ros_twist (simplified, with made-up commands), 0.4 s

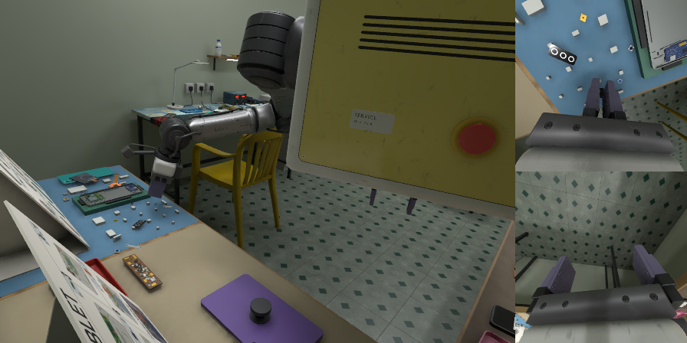R 448 -35 908, 0 0 -100, 0 -100 0, 94. L 134 574 913, -19 24 -95, 80 60 -1, 9. Base. Camera -499 28 1310, 87 34 -37, 40 -91 9

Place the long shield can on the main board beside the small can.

right_twist: {linear: {x: 0.000, y: 0.000, z: 0.000}, angular: {x: 0.00, y: 0.00, z: 0.00}}
right_gripper: {position: 0.094}
left_twist: {linear: {x: -0.058, y: 0.195, z: 0.007}, angular: {x: 0.00, y: 0.00, z: -1.01}}
left_gripper: {position: 0.007}
cmd_vel: {linear: {x: 0.000, y: 0.000}, angular: {z: 0.000}}
